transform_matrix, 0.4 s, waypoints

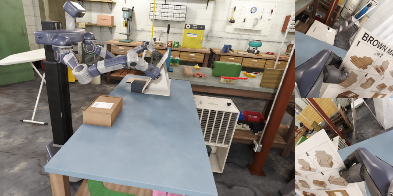R 710 -187 254, 6 91 -41, 95 -19 -27, 0, tips 15 40 124, 20 54 125, 4 52 125, -13 51 121, -28 50 110. L 708 194 248, 7 -91 -40, -94 -20 27, 0, tips 16 -41 125, 22 -55 125, 4 -52 126, -12 -51 121, -28 -52 109. Base. Camera 794 -1415 575, -9 92 -38, 99 13 7
right matrix: 0.320 0.945 0.063 0.710 0.373 -0.187 0.909 -0.187 0.871 -0.267 -0.412 0.254; gripper: 0.000; thumb: 0.015 0.040 0.124; index: 0.020 0.054 0.125; middle: 0.004 0.052 0.125; ring: -0.013 0.051 0.121; little: -0.028 0.050 0.110
left matrix: 0.324 -0.943 0.075 0.708 -0.361 -0.196 -0.912 0.194 0.874 0.269 -0.404 0.248; gripper: 0.000; thumb: 0.016 -0.041 0.125; index: 0.022 -0.055 0.125; middle: 0.004 -0.052 0.126; ring: -0.012 -0.051 0.121; little: -0.028 -0.052 0.109
base: 0.000 0.000 0.000

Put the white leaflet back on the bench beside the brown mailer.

right matrix: 0.319 0.946 0.064 0.710 0.371 -0.187 0.910 -0.189 0.872 -0.267 -0.411 0.254; thumb: 0.017 0.058 0.116; index: 0.020 0.042 0.121; middle: 0.004 0.048 0.123; ring: -0.012 0.050 0.120
left matrix: 0.326 -0.942 0.077 0.707 -0.363 -0.200 -0.910 0.192 0.873 0.268 -0.407 0.249; thumb: 0.017 -0.063 0.116; index: 0.020 -0.043 0.120; middle: 0.005 -0.046 0.123; ring: -0.012 -0.049 0.120
base: -0.026 -0.099 -0.002
